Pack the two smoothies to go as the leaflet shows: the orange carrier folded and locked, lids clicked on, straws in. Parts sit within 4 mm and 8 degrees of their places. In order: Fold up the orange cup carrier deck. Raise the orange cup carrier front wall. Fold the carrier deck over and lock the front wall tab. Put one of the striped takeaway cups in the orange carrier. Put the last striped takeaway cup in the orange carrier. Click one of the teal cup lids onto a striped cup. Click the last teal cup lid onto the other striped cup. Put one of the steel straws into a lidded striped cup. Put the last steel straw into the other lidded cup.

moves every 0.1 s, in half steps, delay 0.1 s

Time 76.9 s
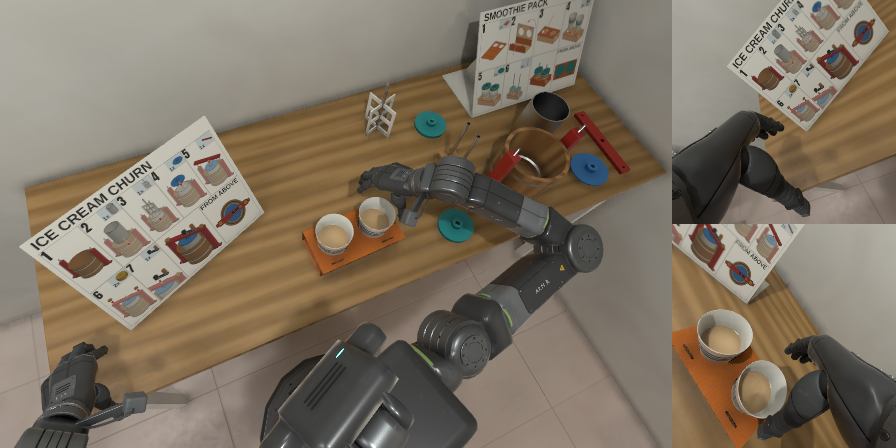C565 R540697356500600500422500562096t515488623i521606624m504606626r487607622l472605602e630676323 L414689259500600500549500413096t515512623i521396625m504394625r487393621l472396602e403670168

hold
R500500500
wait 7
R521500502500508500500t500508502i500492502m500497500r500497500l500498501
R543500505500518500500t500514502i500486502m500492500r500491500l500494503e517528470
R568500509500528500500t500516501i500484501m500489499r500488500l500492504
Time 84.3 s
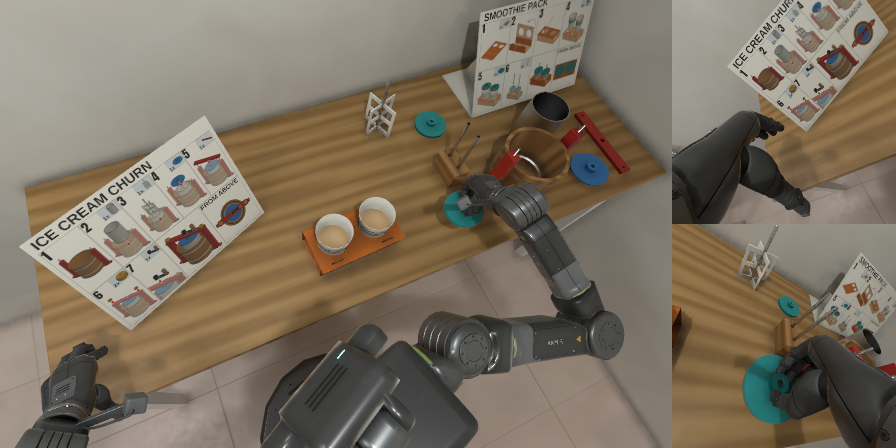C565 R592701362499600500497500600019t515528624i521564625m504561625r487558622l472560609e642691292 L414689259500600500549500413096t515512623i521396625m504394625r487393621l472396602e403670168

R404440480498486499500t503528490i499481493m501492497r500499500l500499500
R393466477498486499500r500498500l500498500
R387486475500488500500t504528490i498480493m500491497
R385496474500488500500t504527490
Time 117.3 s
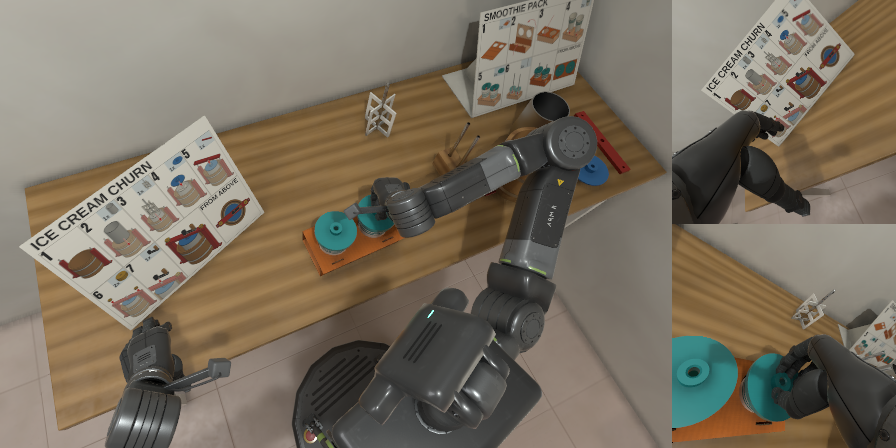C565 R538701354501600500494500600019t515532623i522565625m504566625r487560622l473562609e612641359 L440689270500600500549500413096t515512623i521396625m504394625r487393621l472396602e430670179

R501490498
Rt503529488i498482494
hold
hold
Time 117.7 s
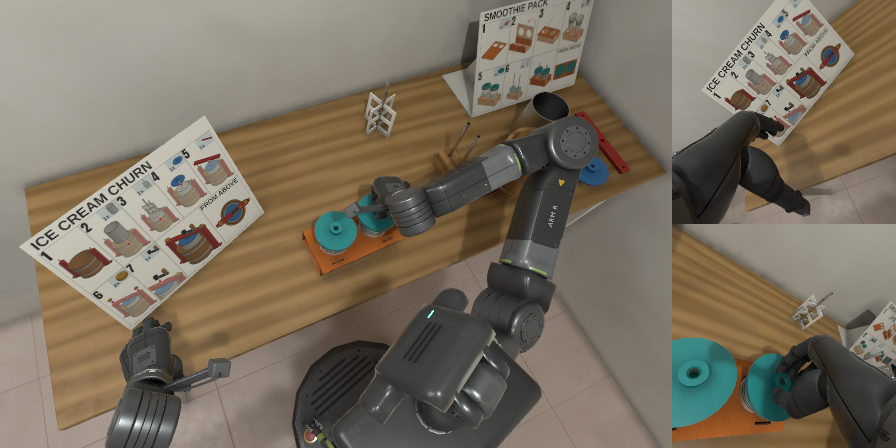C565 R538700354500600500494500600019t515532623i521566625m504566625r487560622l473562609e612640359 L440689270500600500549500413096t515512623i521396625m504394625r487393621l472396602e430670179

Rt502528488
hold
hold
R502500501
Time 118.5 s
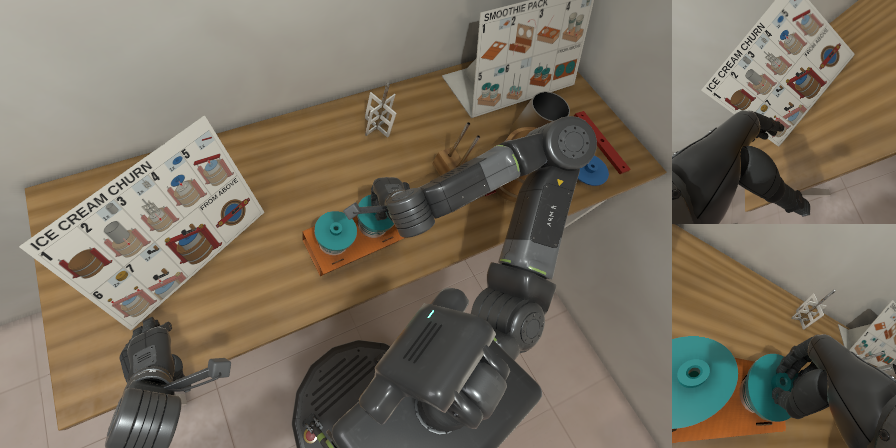C565 R538702354500600500494500600019t514532623i521566625m503566625r487560622l473562609e612641359 L440689270500600500549500413096t515512623i521396625m504394625r487393621l472396602e430670179

R503500499
hold
hold
hold
hold
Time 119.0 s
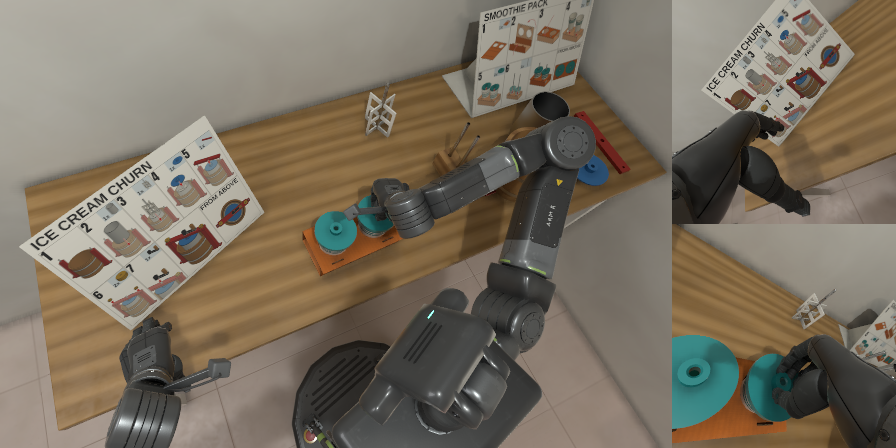C565 R538702354500600500494500600019t514532623i521566625m503566625r487560622l473562609e612641359 L440689270500600500549500413096t515512623i521396625m504394625r487393621l472396602e430670179

Rt501519493i500487496m501493498
Rt500506498i500496499m500498499
Rt500499500i500501500m500501500r500501500l500501500
Rt500499500i499502500m500501500r500502500l500502500
Rt500499500i499502500m500502500r500503500l500503500
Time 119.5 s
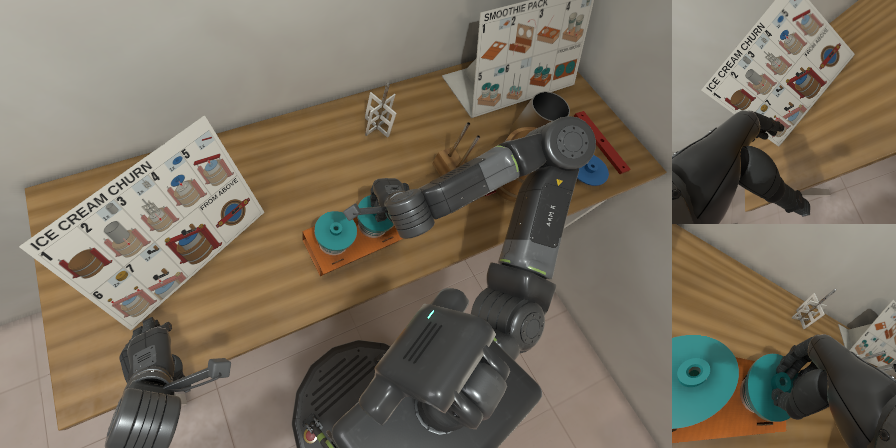C565 R538702354500600500494500600023t514530624i521568626m503567625r487561622l473562609e612641359 L440689270500600500549500413096t515512623i521396625m504394625r487393621l472396602e430670179

Rt500498500i500502500m500502500r500503500l500503500
Rt500492500i500506500m500506500r500508500l500508500
Rt501488501i500511500m500510500r500510500l500512500
Rm501507500r500510500l500512500
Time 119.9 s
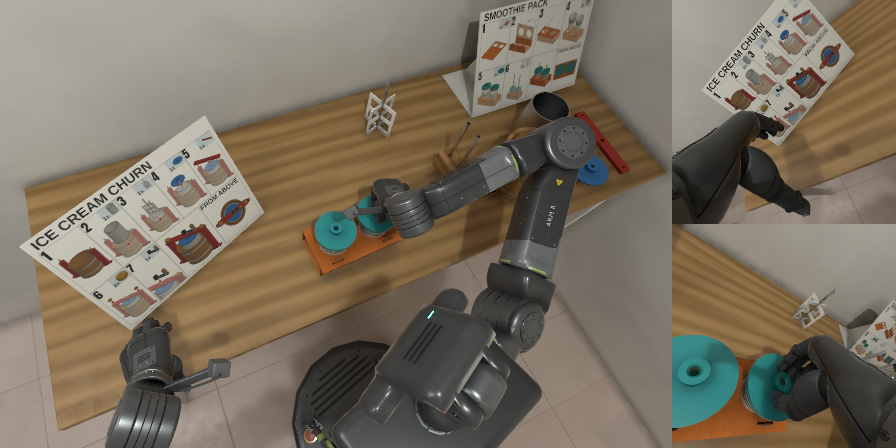C565 R538702354500600500494500600036t514523624i521574626m503574625r487569622l473571609e612641359 L440689270500600500549500413096t515512623i521396625m504394625r487393621l472396602e430670179

Ri500504500m501503500r500508500
Ri500498500
hold
R500496500
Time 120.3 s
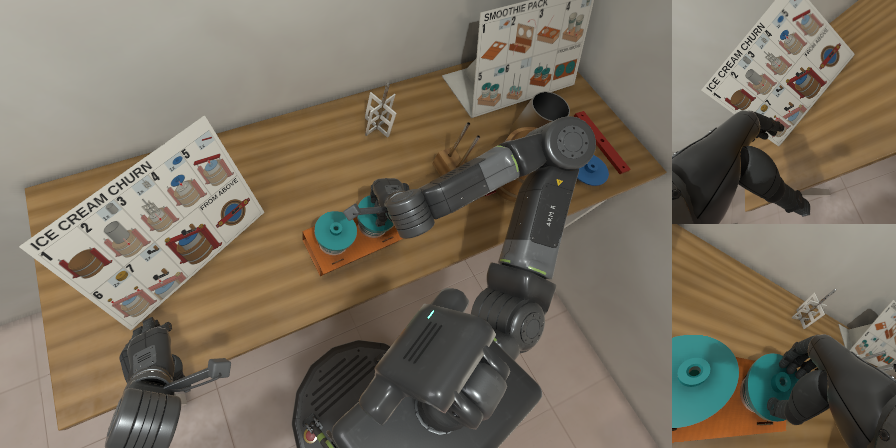C565 R538702354500600500494500600044t515517625i521577626m504577625r487576622l473578609e612641359 L440689270500600500549500413096t515512623i521396625m504394625r487393621l472396602e430670179

R500484500e505486493
R502470501
R502460501
R502454501
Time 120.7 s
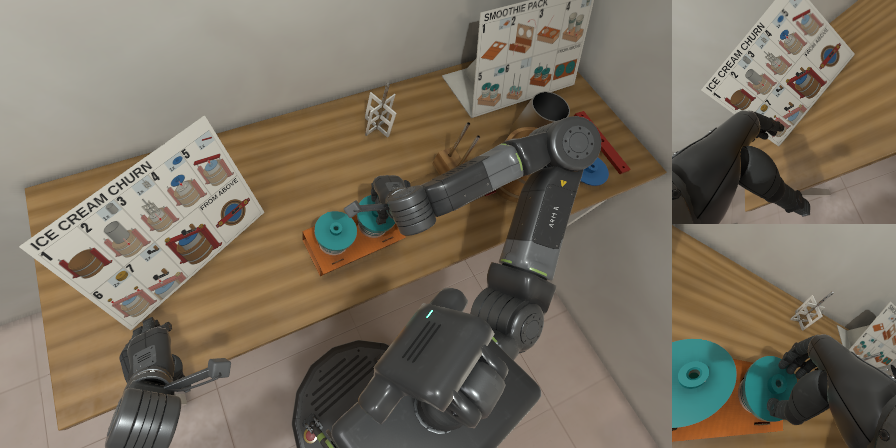C565 R538697354500600500494500600044t515517625i521576626m504577625r487577622l473578609e613639357 L440689270500600500549500413096t515512623i521396625m504394625r487393621l472396602e430670179

R501456498
R503462499
R502478501
hold
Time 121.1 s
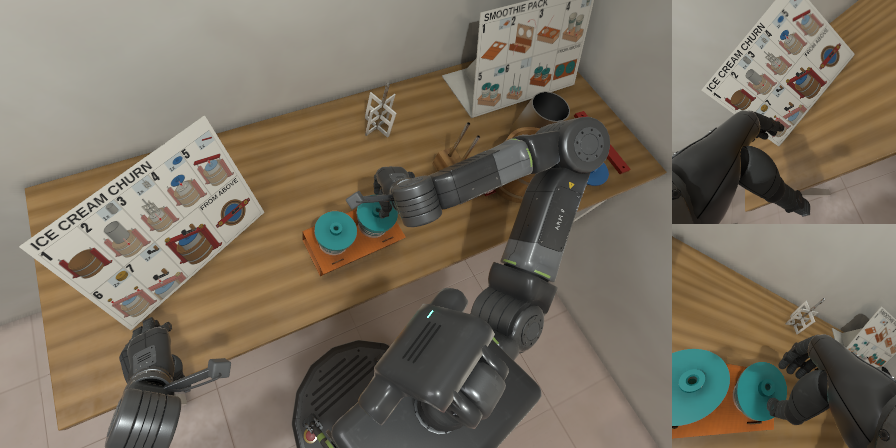C565 R538690354500600500494500600044t515517625i521576626m504577625r487577622l473578609e614636356 L440689270500600500549500413096t515512623i521396625m504394625r487393621l472396602e430670179

hold
hold
R501498498
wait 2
R507482505500502500500t500503500i500498500m500498500r500498500l499499500
R514462512500506500500t500506500i500494500m500495500r500494500l499495500
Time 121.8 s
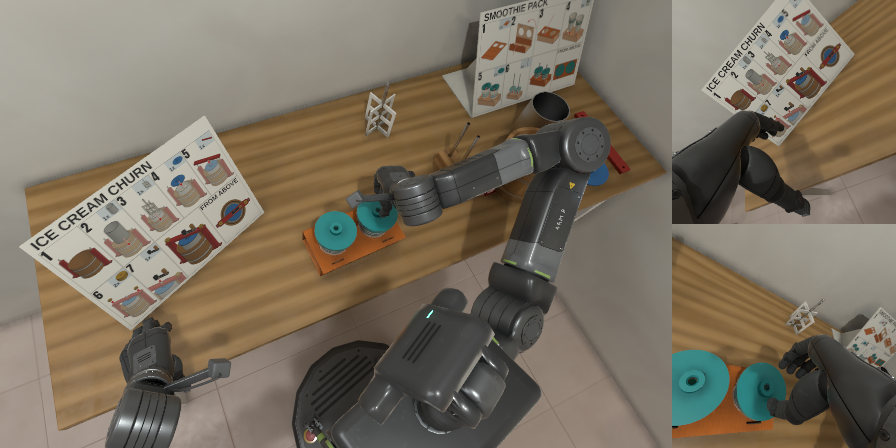C565 R539689355501600500494500600043t515518625i521576626m504576625r487576622l473578609e615636356 L440689270500600500549500413096t515512623i521396625m504394625r487393621l472396602e430670179

R528442527500510500500m500495500
R543432542500512500500t500505500i500494500m500495500r500494500l500495500
R560442558500512500500t500503499i500497499m500499499l500497500e560518482
R573460569500512500500t501513497i500493498m500496499e568534483
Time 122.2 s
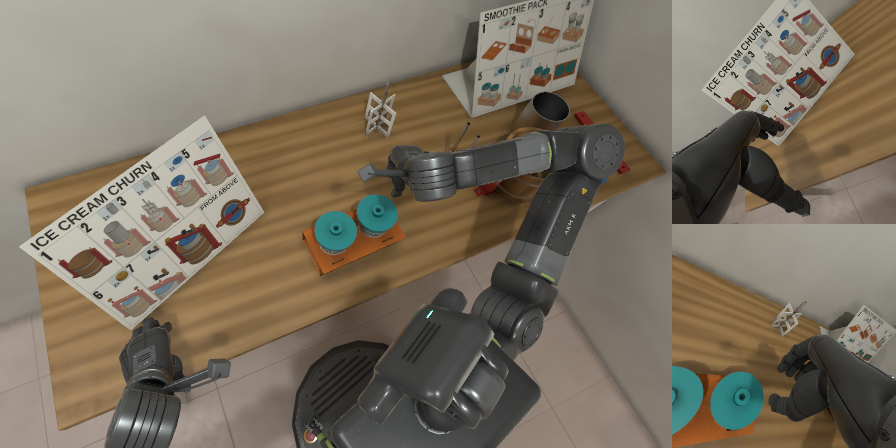C565 R547676363500600500502500600031t515524624i521569625m504571625r487569622l472572609e624638353 L440689270500600500549500413096t515512623i521396625m504394625r487393621l472396602e430670179

R581480577500512500500t500502500i500498500m500499500l500499500e564548486
R582494579500510500500t501508499i500495500m500497500e560556486
R581500581501510498500t499495501i500503501m500499500e554556486
R581500581503510499500e547556485
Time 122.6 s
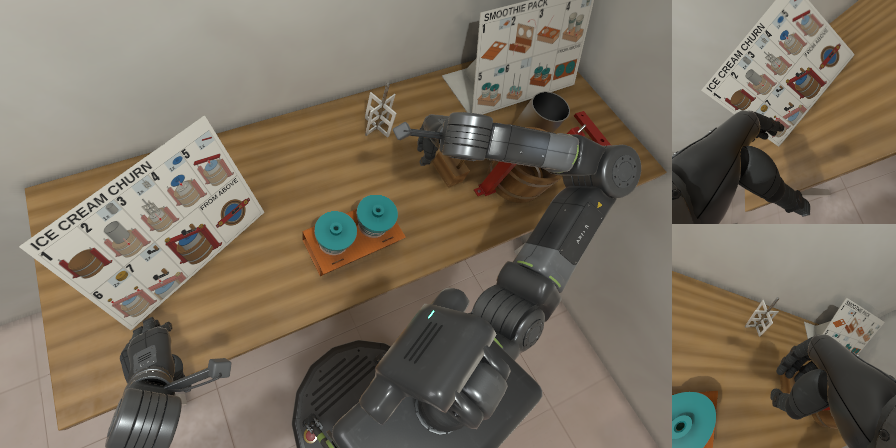C565 R564674380500600499510501600020t516531623i521565625m504568625r487568622l472571609e637649349 L440689270500600500549500413096t515512623i521396625m504394625r487393621l472396602e430670179

R580498579502510501500e539548484
R580498579502512501500
R580500579503512499500
R578502578501510498500
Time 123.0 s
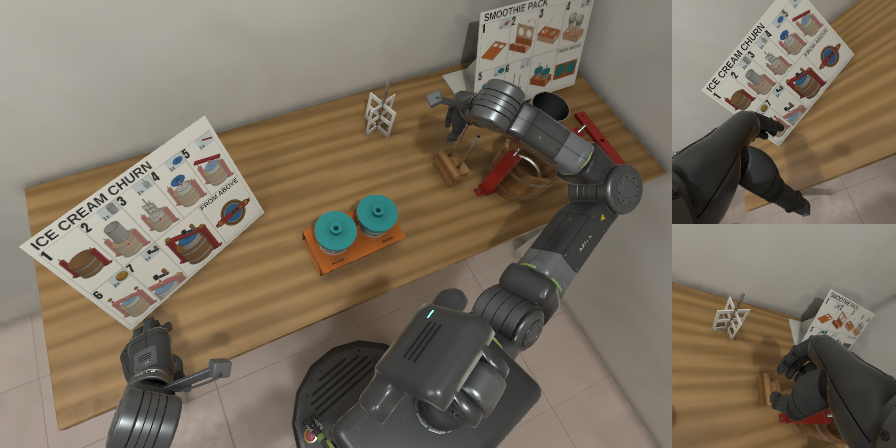C565 R582674397500600499518501598027t515526624i521568625m504568625r487568622l472571609e644658346 L440689270500600500549500413096t515512623i521396625m504394625r487393621l472396602e430670179

R573512574501512498500
R564522564503514499500
R543530542502512501500
R521530522502508501500
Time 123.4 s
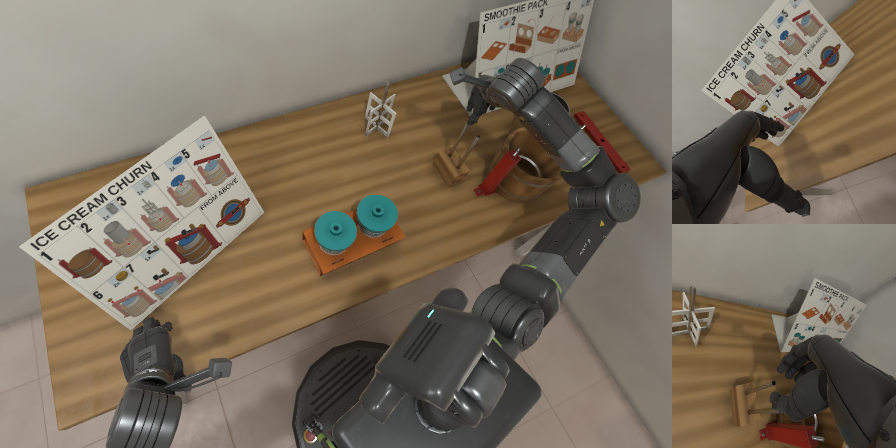C565 R595679410500600499526501596027t515526624i521568625m504568625r487568622l472571609e647664345 L441689271500600500549500413096t515512623i521396625m504394625r487393621l472396602e430670179

R507520509
hold
hold
hold
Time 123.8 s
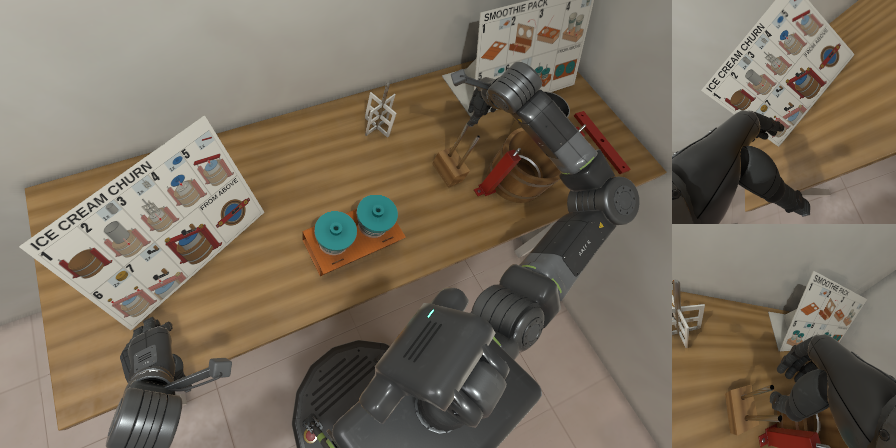C565 R596681412500600500528500596027t515526624i521568625m504568625r487568622l472571609e647665345 L440689270500600500549500413096t515512623i521396625m504394625r487393621l472396602e430670179

hold
hold
R497496497
hold
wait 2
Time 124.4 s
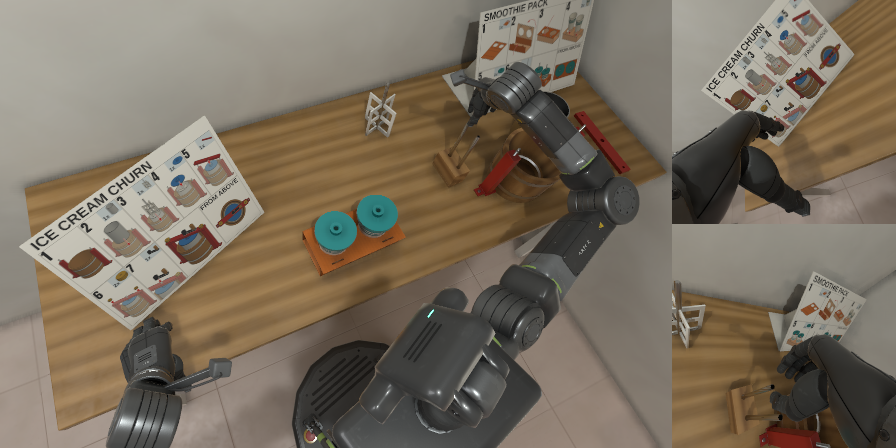C565 R596681411500600500528500596027t515526624i521568625m504568625r487568622l472571609e647665345 L440689270500600500549500413096t515512623i521396625m504394625r487393621l472396602e430670179

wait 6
R498518499
R497538501
R500550500
R500548500
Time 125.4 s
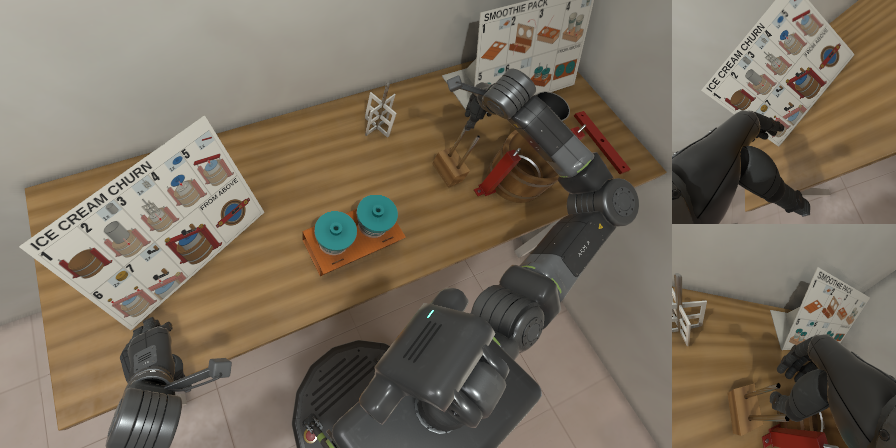C565 R596688412500600500528500596027t515526624i521568625m504568625r487568622l472571609e648667344 L440689270500600500549500413096t515512623i521396625m504394625r487393621l472396602e430670179

R498540499
R501530498
R501516498
hold
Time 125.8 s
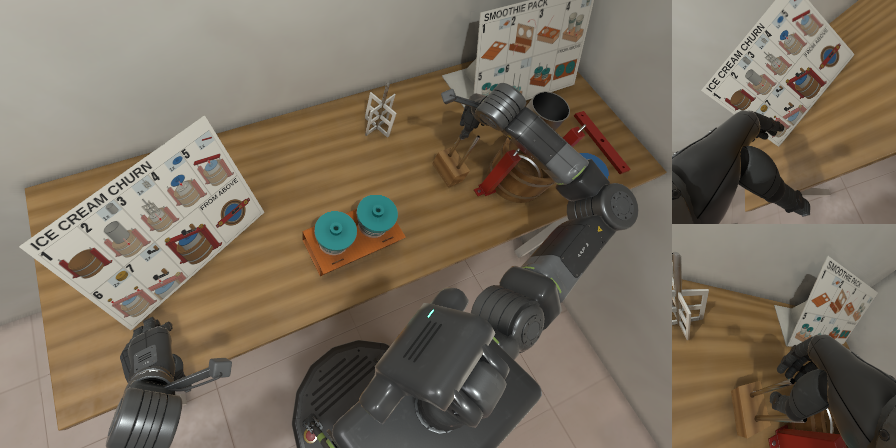C565 R596695412500600500528500596027t515526624i521568625m504568625r487568622l472571609e650670342 L440689270500600500549500413096t515512623i521396625m504394625r487393621l472396602e430670179

R498498499
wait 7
Ri500499500r500498500l500499500
Rt500504500i500495500m500496500r500494500l500495500
Rl500495500
Ri500495500m500496500r500494500l500495500
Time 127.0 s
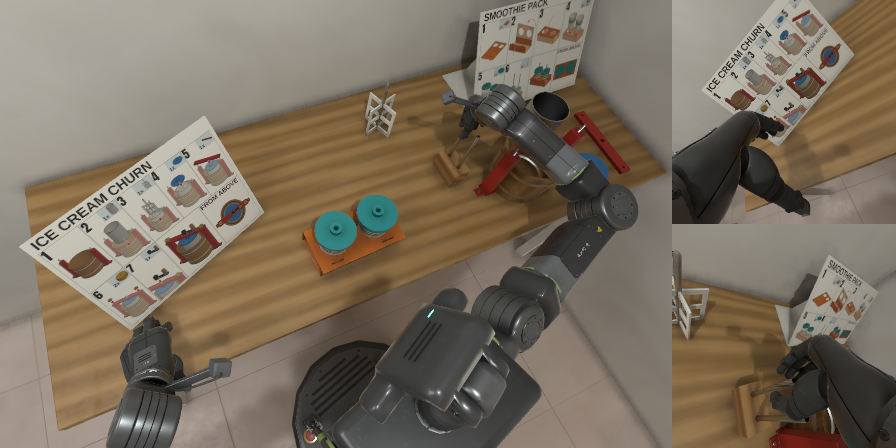C565 R596695412500600500528500596021t515529624i521564625m504565625r487564622l472567609e649670342 L440689270500600500549500413096t515512623i521396625m504394625r487393621l472396602e430670179

Rt500503500i500495500m500496500r500494500l500495500
Ri500495500m500496501r500494500l500495500
Rt500503501i500495500m500496501r500494500l500495500
Rt500503500i500495500m500495500r500494500l500495500
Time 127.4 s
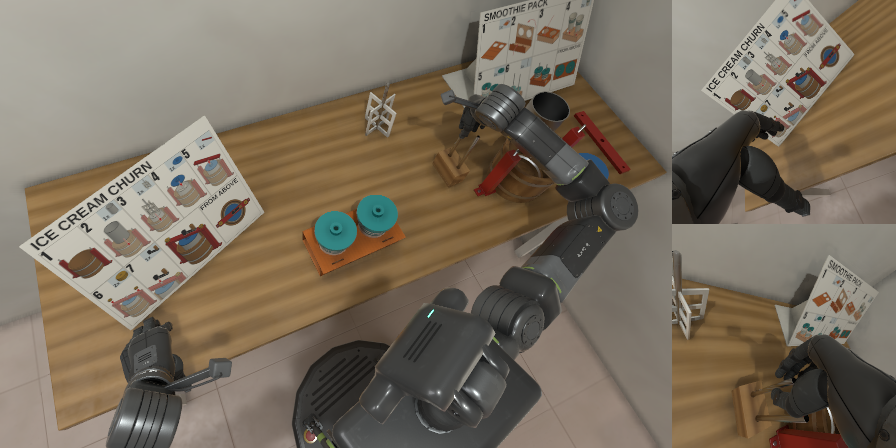C565 R596695412500600500528500596013t515532624i521559626m504561626r487557622l472561609e649670342 L440689270500600500549500413096t515512623i521396625m504394625r487393621l472396602e430670179

Rt500504500i500494500m500494500r500494499l500495500
Rt500505500i500494500m500494500l500495500
Rt500505500i500495500m500495500l500495500
Rt500505500m500495500
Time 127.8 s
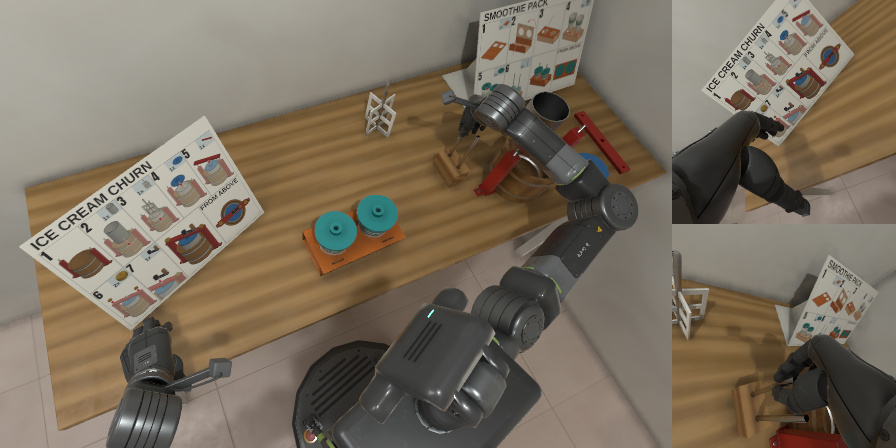C565 R596695412500600500528500596003t515536625i521553626m504554626r487551621l472555609e649670342 L440689270500600500549500413096t515512623i521396625m504394625r487393621l472396602e430670179

Rt500503499i500497499m500499499r500496500l500494500
Rt500505498i500497498m500499498
Rm500499498
Rt500507498i500496499m500495499
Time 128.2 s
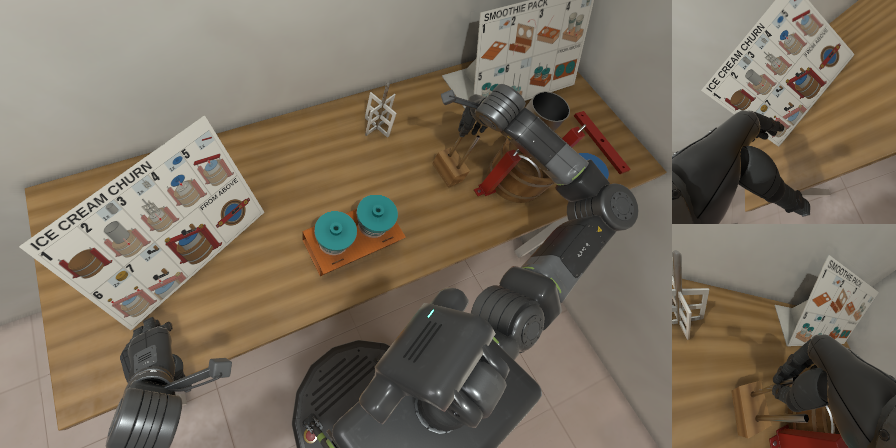C565 R596695412500600500528500596000t515538624i521551625m504554625r487547621l472550609e649670343 L440689270500600500549500413096t515512623i521396625m504394625r487393621l472396602e430670179

Rt500505499i500497500
hold
hold
hold
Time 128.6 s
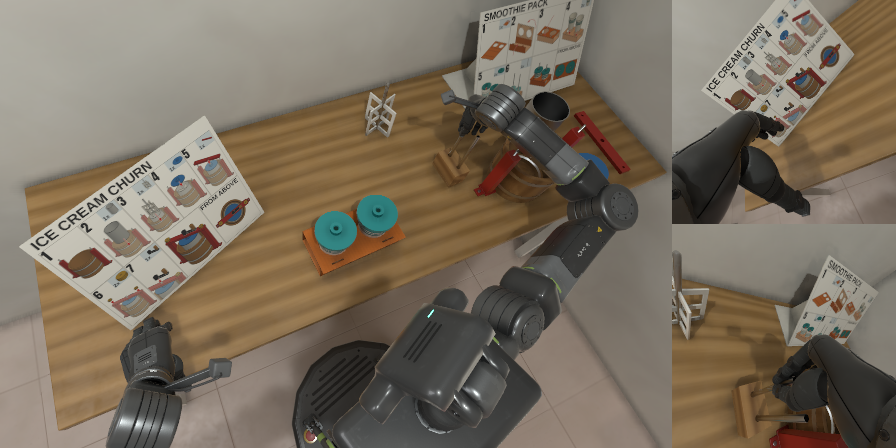C565 R596695412500600500528500596000t515537625i521549625m504553626r487547621l472549609e649670342 L440689270500600500549500413096t515512623i521396625m504394625r487393621l472396602e430670179

R500478500
R500456500
R498438499t499506498
R497428497
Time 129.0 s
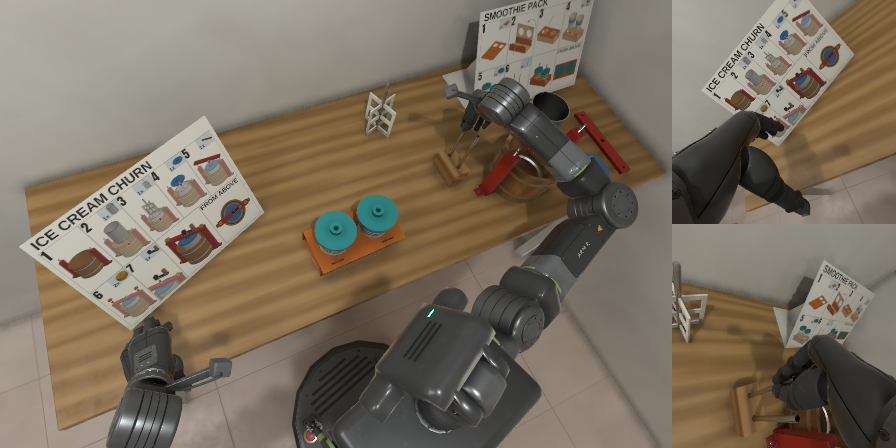C565 R596687412500600500528500596000t516537624i521549625m504553626r487547621l472549609e648667344 L441689271500600500549500413096t515512623i521396625m504394625r487393621l472396602e430670179

R491426490500498500500m501496498
R479428478500494500500
R454444455500486500500
R431462432501478498500e490472504
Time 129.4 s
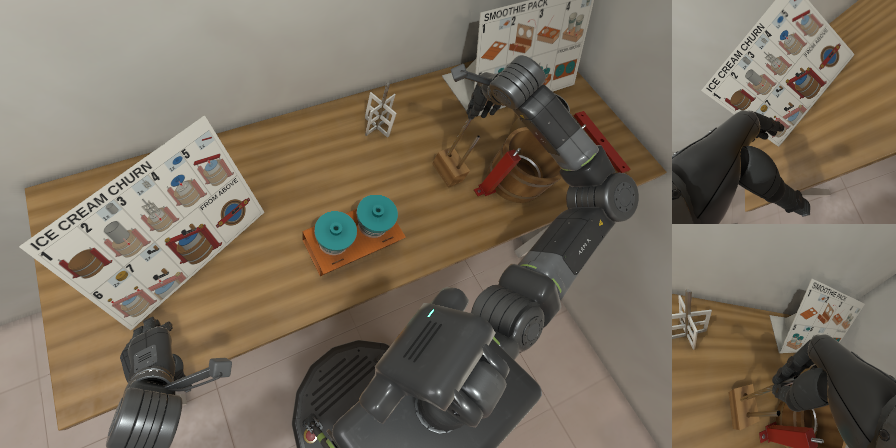C565 R591673407500600500523500597000t516538624i521549625m504553626r487547621l472549609e645662346 L441689271500600500549500413096t515512623i521396625m504394625r487393621l472396602e430670179

R418472421501474498500
R415472417500472500500
R415472417497472501500
R417472418497474501500
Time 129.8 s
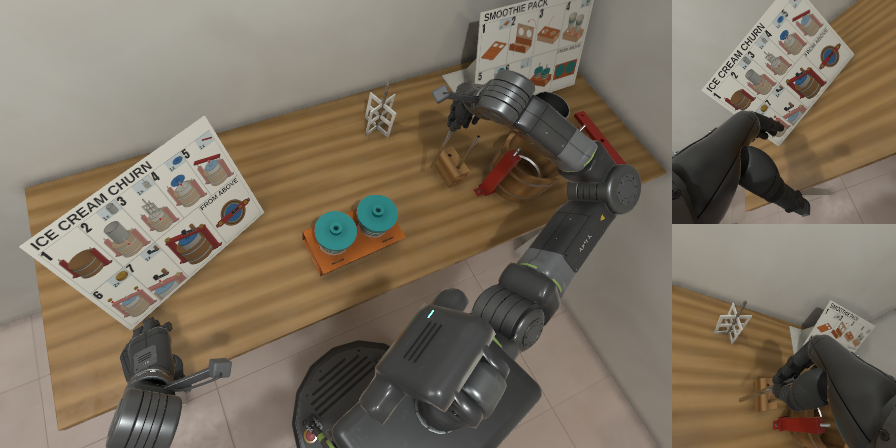C565 R573668390500600500504500600000t516538624i521549625m504553626r487547621l472549609e641655348 L440689270500600500549500413096t515512623i521396625m504394625r487393621l472396602e430670179

R415472417500474500500e468450510
R415472417500472500500e462444508
R417470418497472501500e456444508
R417472418497472501500e449444507
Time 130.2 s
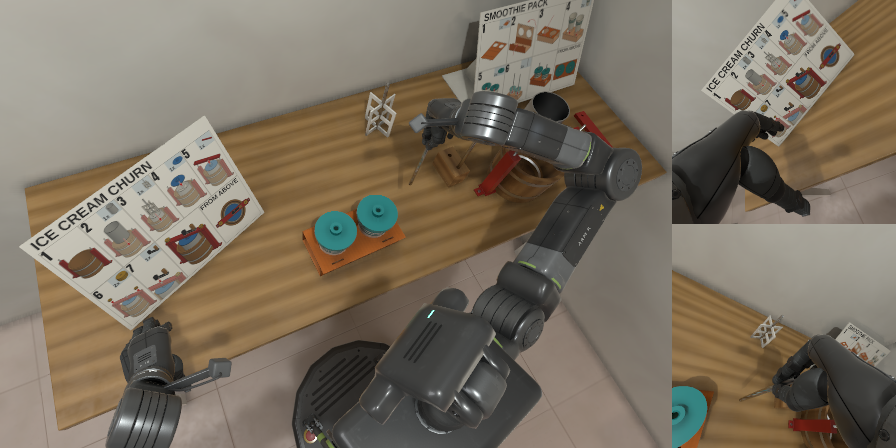C565 R556662372501600501484500599000t516538624i521549625m504553626r487547621l472549609e633643350 L440689270500600500549500413096t515512623i521396625m504394625r487393621l472396602e430670179

R420474421499474502500e448446504
R426474428499476502500e447448502
R443480444497482501500
R462486462497488501500
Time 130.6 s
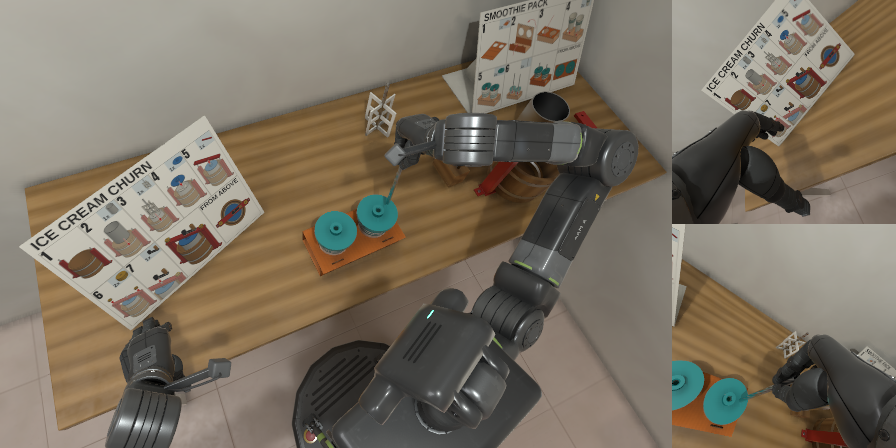C565 R540657357501600500468500595000t516538624i521549625m504553626r487547621l472549609e622633351 L440689270500600500549500413096t515512623i521396625m504394625r487393621l472396602e430670179

R484494482499494502500
hold
R502498501
R502498501
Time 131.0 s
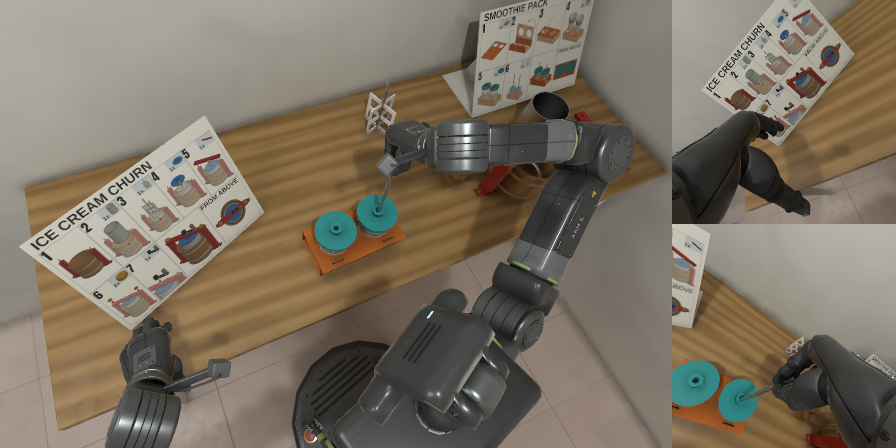C565 R538656355500600500465500594000t516538624i521549625m504553626r487547621l472549609e620631351 L440689270500600500549500413096t515512623i521396625m504394625r487393621l472396602e430670179

hold
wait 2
R504500502
hold
hold
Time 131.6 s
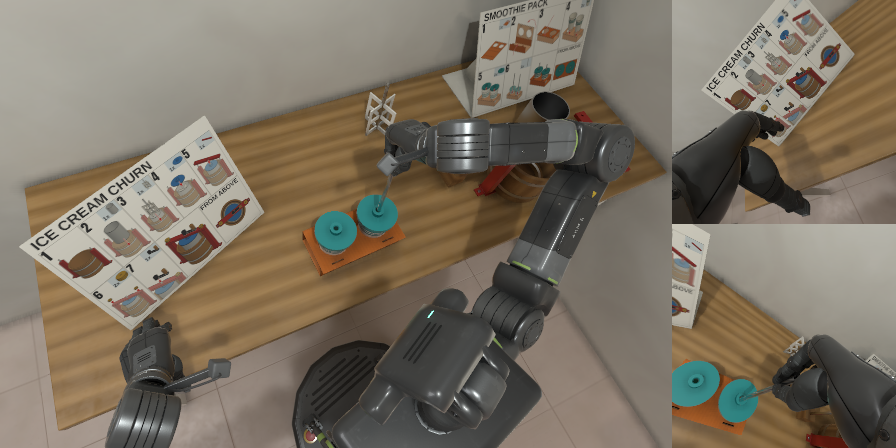C565 R538656355500600500465500594000t516538624i521549625m504553626r487547621l472549609e620632351 L440689270500600500549500413096t515512623i521396625m504394625r487393621l472396602e430670179

hold
hold
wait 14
R502504496507500499500
R500510494512500498500
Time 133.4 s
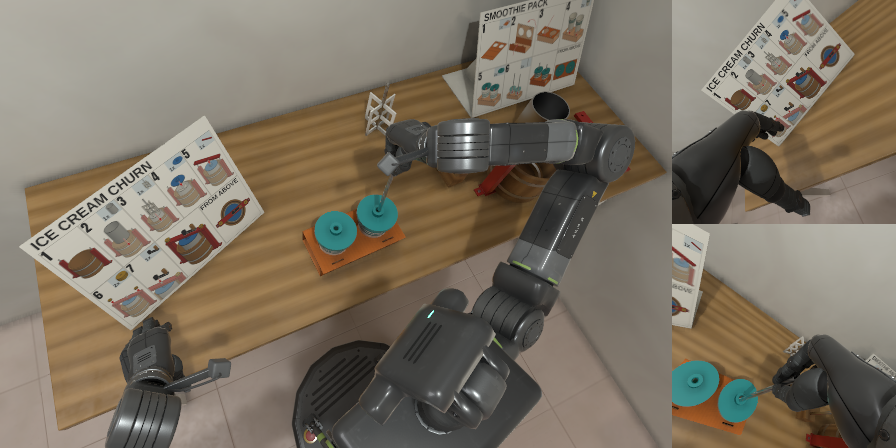C565 R538657355500600500465500594000t516538624i521549625m504553626r487547621l472549609e620632351 L440689270500600500549500413096t515512623i521396625m504394625r487393621l472396602e430670179

R498516495510500498500
R499516497507500499500
R501510498
hold
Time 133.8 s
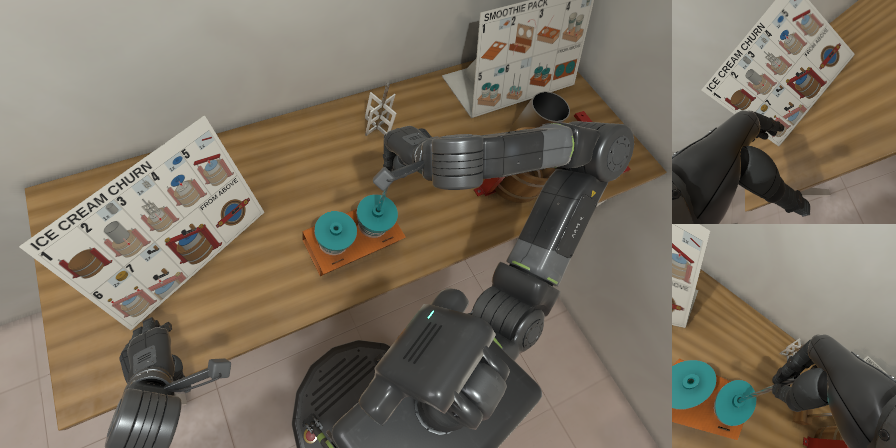C565 R538660355501600507465494594000t516538624i521549625m504553626r487547621l472549609e620632351 L440689270500600500549500413096t515512623i521396625m504394625r487393621l472396602e430670179

hold
hold
hold
hold
hold
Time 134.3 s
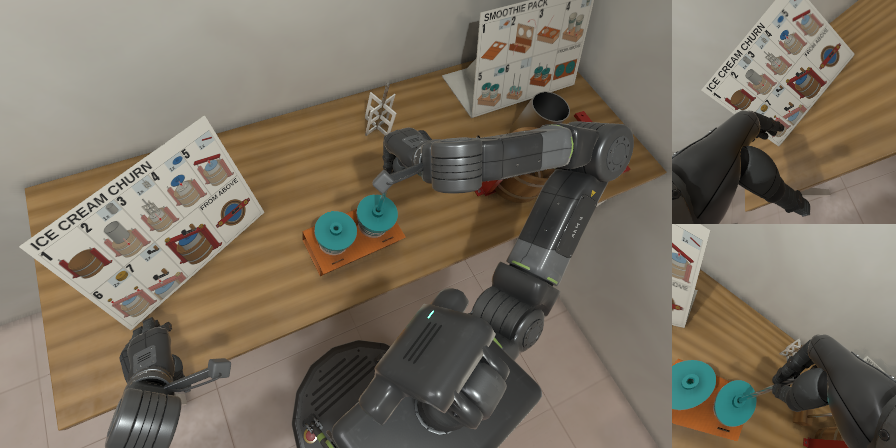C565 R538660354501600507465494594000t516538624i521549625m504553626r487547621l472549609e620632351 L440689270500600500549500413096t515512623i521396625m504394625r487393621l472396602e430670179

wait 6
R502506501
R502512501503500499500
R503516499
R503514499500500500500
